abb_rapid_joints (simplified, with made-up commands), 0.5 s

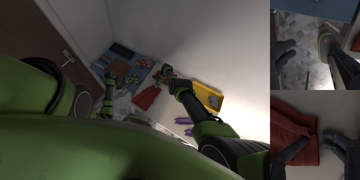R joints -12 47 14 20 -104 24, 554 -73 789, -12 4 -99, 96 -26 -13, 32, tips 0 -26 146, 12 24 146, -12 24 146. L joints 16 -10 112 38 -115 76, 372 244 860, 0 2 -100, -18 -98 -2, 75, tips 0 47 146, 12 -45 146, -12 -45 147. Torso joints 689. Base. Camera 89 19 1670, 37 12 -92, 31 -95 0
T_ROB_R: MoveAbsJ [-12.0,46.7,14.4,20.5,-104.0,24.1], v10, fine, tool0;
T_ROB_R: g_MoveTo 32.3;
T_ROB_R: Set_thumb [0.0,-25.7,145.5];
T_ROB_R: Set_index [11.5,23.7,146.5];
T_ROB_R: Set_middle [-11.5,23.7,146.4];
T_ROB_L: MoveAbsJ [16.4,-10.1,111.5,38.5,-115.5,75.9], v10, fine, tool0;
T_ROB_L: g_MoveTo 74.9;
T_ROB_L: Set_thumb [0.0,46.8,145.6];
T_ROB_L: Set_index [11.5,-45.0,146.4];
T_ROB_L: Set_middle [-11.5,-45.3,146.7];
Set_torso [688.8];
Set_base [0.0,0.0,0.0];

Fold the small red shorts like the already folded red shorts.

T_ROB_R: MoveAbsJ [-12.1,47.2,12.2,21.0,-104.3,23.9], v20, fine, tool0;
T_ROB_R: g_MoveTo 33.5;
T_ROB_R: Set_thumb [0.0,-25.9,145.0];
T_ROB_R: Set_index [11.5,24.4,146.9];
T_ROB_R: Set_middle [-11.5,24.6,147.2];
T_ROB_L: MoveAbsJ [16.3,-10.1,111.5,38.5,-115.5,76.0], v10, fine, tool0;
T_ROB_L: g_MoveTo 75.5;
T_ROB_L: Set_thumb [0.0,46.7,145.6];
T_ROB_L: Set_index [11.5,-45.4,146.4];
T_ROB_L: Set_middle [-11.5,-45.7,146.7];
